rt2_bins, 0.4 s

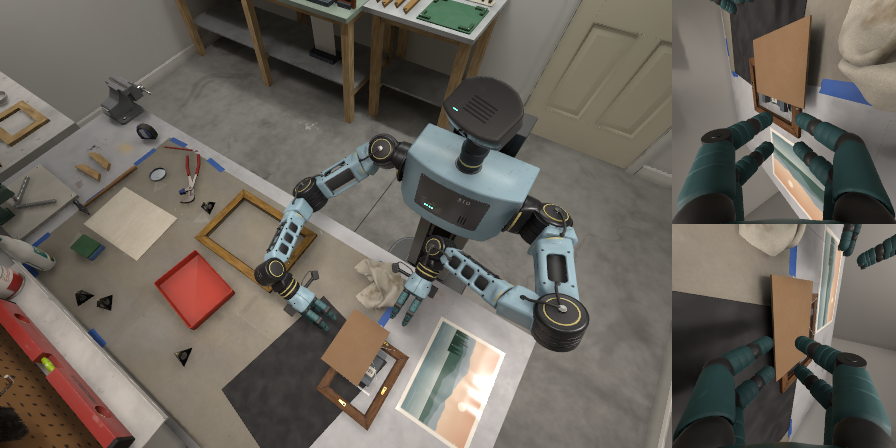R 555 -133 80, 0 79 -61, 0 61 79, 22, tips 19 -19 131, 19 19 131, -19 19 131, -19 -19 131. L 424 41 101, 79 -1 -61, -61 1 -79, 22, tips 19 19 131, 19 -19 131, -19 -19 131, -19 19 131. Base. Camera 702 73 1047, -38 -33 -86, -57 82 -6

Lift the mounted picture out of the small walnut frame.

0 128 142 105 128 128 125 206 128 128 128 128 128 128 128 128 128 128 128 128 128 128 128 128 128 128 204 128 128 128 128 128 128 128 128 128 128 128 128 128 128 128
